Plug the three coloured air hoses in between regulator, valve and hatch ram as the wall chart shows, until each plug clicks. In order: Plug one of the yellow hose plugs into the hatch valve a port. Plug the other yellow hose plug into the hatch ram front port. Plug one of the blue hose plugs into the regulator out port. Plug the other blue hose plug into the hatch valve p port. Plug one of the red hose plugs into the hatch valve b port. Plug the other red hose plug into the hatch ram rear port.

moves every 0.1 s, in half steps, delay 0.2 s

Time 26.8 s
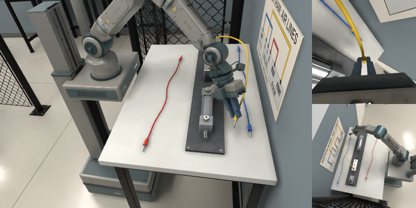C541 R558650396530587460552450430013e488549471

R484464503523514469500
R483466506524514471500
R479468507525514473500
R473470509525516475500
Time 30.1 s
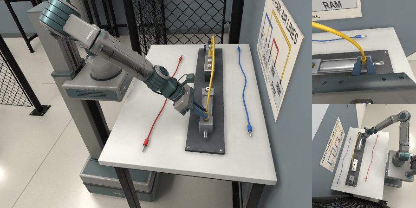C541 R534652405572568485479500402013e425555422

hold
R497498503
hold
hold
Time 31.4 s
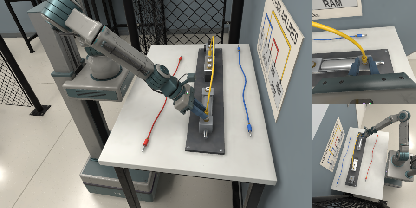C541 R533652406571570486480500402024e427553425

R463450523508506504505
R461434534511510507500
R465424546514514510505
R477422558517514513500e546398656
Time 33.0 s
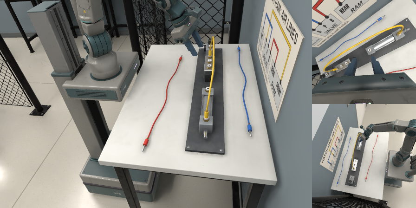C541 R534611454544590500442528423040e436518487

R563500582519516513500
R563500582519516513500
R561500583519518513500
R561500583521518512500
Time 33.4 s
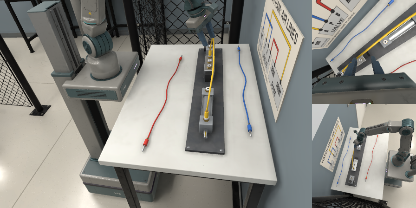C541 R549611474534593510430532437040e450522482

R562500585520516510500
R562500585518516511500
R562500585519516513500
R563500582521516512500
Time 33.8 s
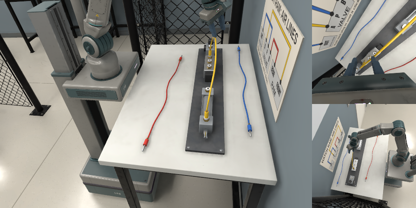C541 R561611489528594518421534449040e461527481

R563500582521516512500
R561500583518516511500
R562500585518516511500
R562500585521516512500
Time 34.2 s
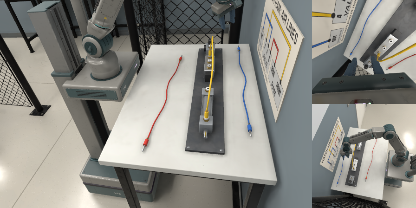C541 R575611506522593529412532464040e476535482

R561504583521516512500
R559514582518516511500
R554526581518516511500
R549544572521516512500
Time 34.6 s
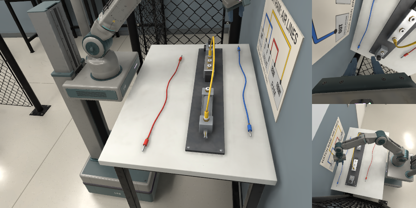C541 R588611524517590540406527479040e491547488

R542560564521516512500
R534574552518516511500
R525584544518516511500e536566501
R519592538521516512500e531564492
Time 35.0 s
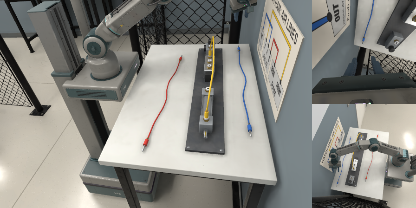C541 R599620539514585550402520494040e504562495

R516596530521516512500
R512598530519516513500
R512598530518514511500
R513588527516512509500
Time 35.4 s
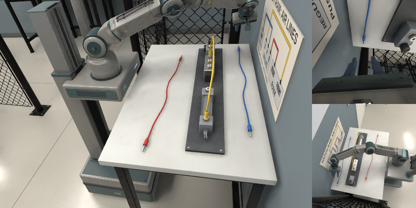C541 R604641548513578562401509510040e512580495

R510572522513510508500
R506550517508508506500
R503532509
R501516504502502499500
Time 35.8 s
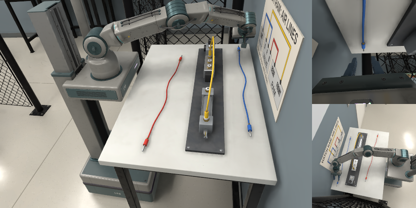C541 R606657553513572568402501518040e515590495

hold
hold
hold
R502506506500500500496
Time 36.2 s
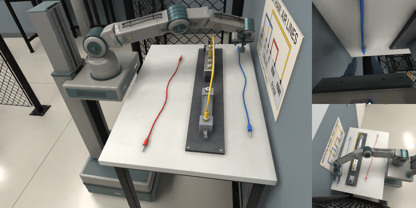C541 R606662554514571569402500520040e516594496

R503514509500500500491
R504528518
R505536521500502500500
R504540520
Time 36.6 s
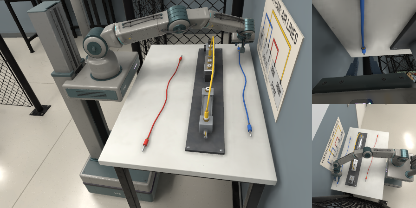C541 R607663555514571569402500520031e516595497

R503534516500502500500
R501524510
R501512504
R500504500
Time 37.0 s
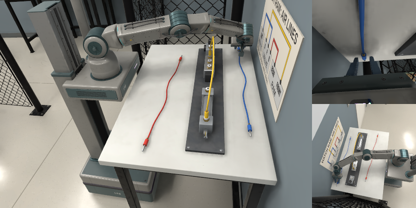C541 R608672560515571569402500521031e517603501

R500502500
R500500500500500500468
hold
hold
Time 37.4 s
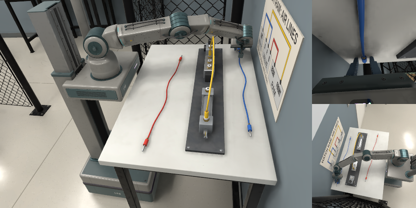C541 R608673560515571569402500522031e517603501

hold
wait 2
R498494501499498498500
R497486499496498495500
R497476499492494490500
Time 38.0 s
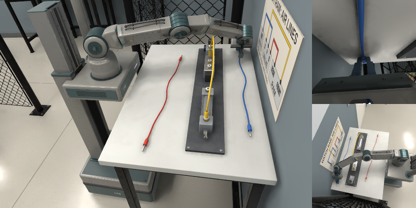C541 R608672560515571569402500521013e517603501

R497466497487490485500
R497462497481488481500
R497458497480486477500
R496456499477484476500
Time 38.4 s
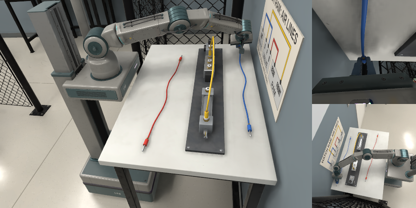C541 R607666560518575563402512514013e516593501

R497456499475484475500
R497456499475486475500
R497456497475486475500
R497456497475486475500
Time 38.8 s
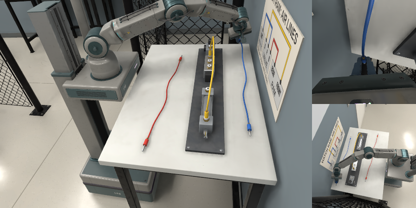C541 R607658560525581553404529501013e513583503

R496454499473486477500
R496454499473486477500
R495452497473486477500
R492452496472486478500
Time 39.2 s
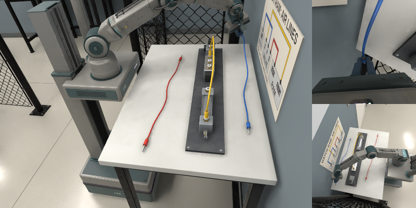C541 R606649559534585541411544485013e508571507

R492452496472488478500
R488454496472488480500
R483454493470486480500
R476454491468486481500
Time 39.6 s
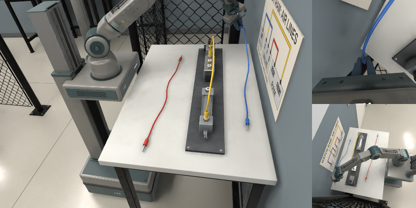C541 R604639559545585527422552466013e501560513

R470456491469486483500
R465462489469486483500
R460470486470486485500e448456526
R453476484468486485500e445458525
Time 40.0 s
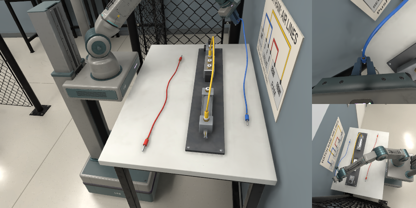C541 R599630557554583514434552446013e492550519

R448482484466486488500e442462530
R444490483467484490500
R444496483468484492500
R443504481468482492500
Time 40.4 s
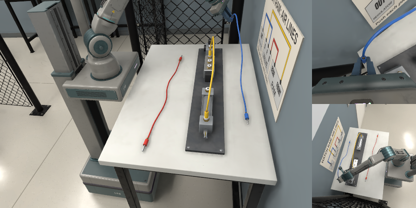C541 R589626554561579501446543428013e480540525

R444510483466482494500
R446520484467480496500
R449530486468480498500
R455540486470480498500
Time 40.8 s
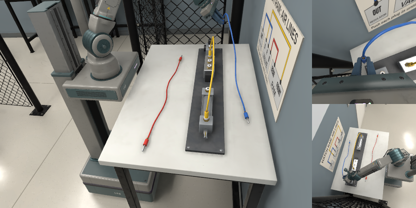C541 R576627551566575491459526413013e468535532

R460546488472480499500
R468548492477480499500
R472544492483484499500
R479534494489490499500
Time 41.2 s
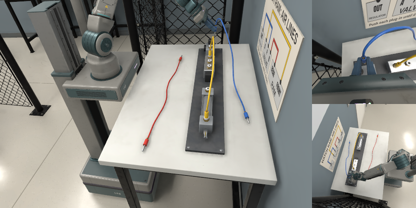C541 R567636548568572486473507404013e461536542

R486522496494496500500
hold
hold
hold
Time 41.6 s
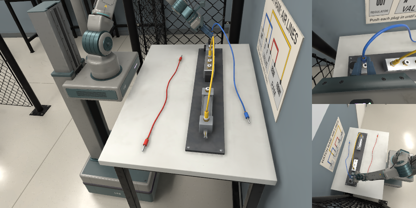C541 R563642547569571486480500402013e456541553

hold
R497506499499500498500
R496512499499500496500
R495520504496500495500
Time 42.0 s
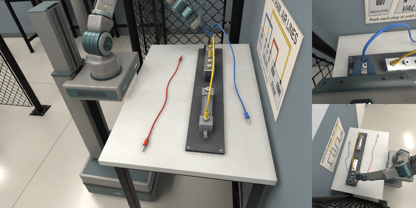C541 R563642547569571486479500402013e456541553

R497524503496500493500
R498526501
R499526503
R500530500
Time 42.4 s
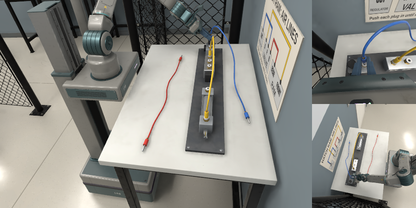C541 R562647547572568484480498402013e452550565

R501532502
R501536502
R501536502
R501538502
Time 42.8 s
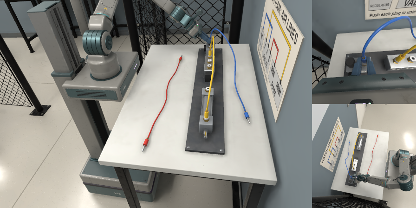C541 R562652547572567484479499402013e450559574

R499536503
R499514503
R499506503499498504500e506492494
R499500503
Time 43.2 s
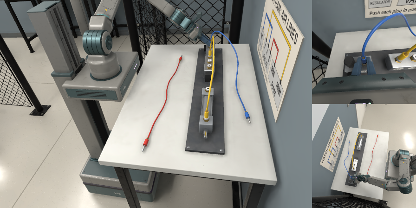C541 R562655547573566483479499402013e449566578

R499496503
hold
hold
hold
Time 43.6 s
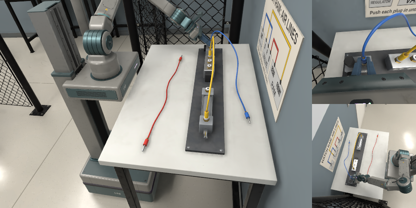C541 R563655547572567484479498402013e450564577

hold
R499496503500500500512
hold
hold
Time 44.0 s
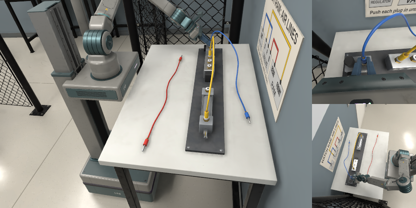C541 R563655547572567484479498402013e450564577

R497500499
R499500498
hold
hold
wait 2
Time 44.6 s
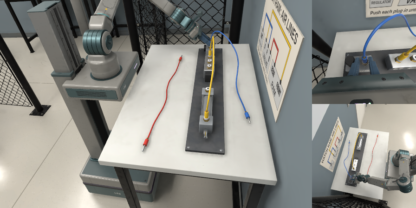C541 R562654547572567484480498402025e450563576

R492494501
R482484502501498502500
R468466500497496505500
R461454496494494508504
R460446488491490511500
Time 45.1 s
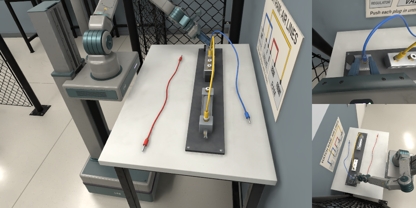C541 R560652548572568484481498402025e448561575

R462442481488488515500e518378351
R464436474487486517504
R463426466485484520500
R466418454482480523504
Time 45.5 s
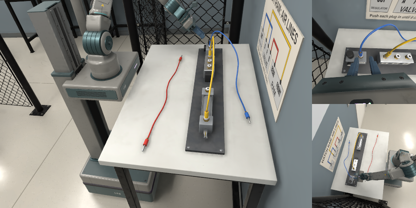C541 R551640546567573485489490401033e448538554

R471418446483478525500
R480424439483480525500
R490434432481480525500
R502448423480480523503
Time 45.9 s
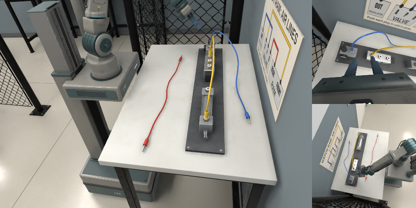C541 R545622536557581485506478403037e446522521

R513462413482480523500
R522474408482480523500
R530486408482478523500
R536494406482478523500
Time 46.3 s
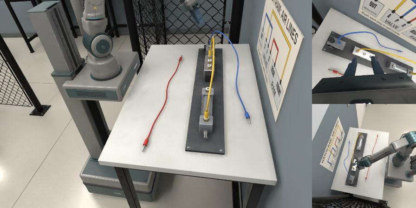C541 R546612519545587481524468409040e443520510

R538498405482480523500
R538498405480480523500
R538500407480480522500
R540500406482478521500
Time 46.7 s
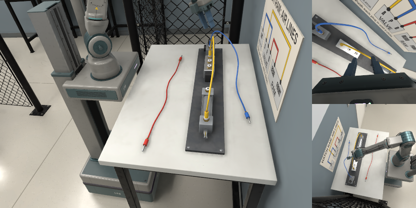C541 R553611499533591476544463418040e450521508

R540500406482478523500
R540498406482480523500
R538500407480480522500
R538500407480480522500
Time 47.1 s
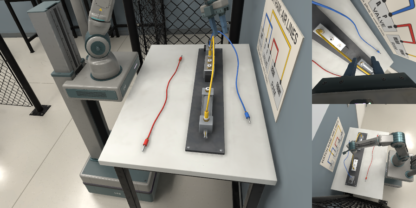C541 R561611479522593469562462431040e463526505

R538502407482480521500
R539510409482480521500
R535520410482480521500
R532534418482480521500
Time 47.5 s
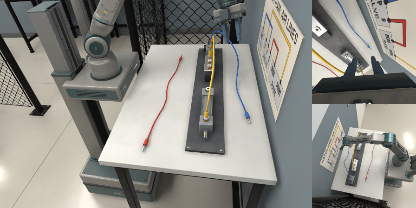C541 R570612457511590459579467449040e479536499

R526552426480478522500
R521568438480478522500
R517578450482480521500
R511586458482480521500
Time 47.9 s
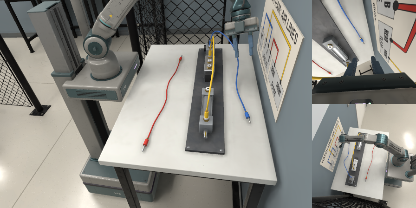C541 R575620442505586449590474464040e489544495

R509592463482480521500
R508594468482480521500
R507596470482480521500
R506590473484480520500
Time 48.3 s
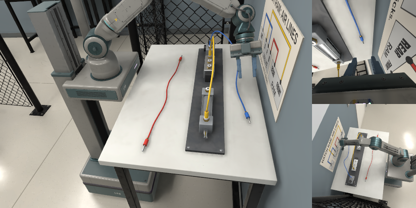C541 R577639433499579439597486480040e499555494

R504578475487484517500
R504562480489488512500
R504542486494492506500
R502522493
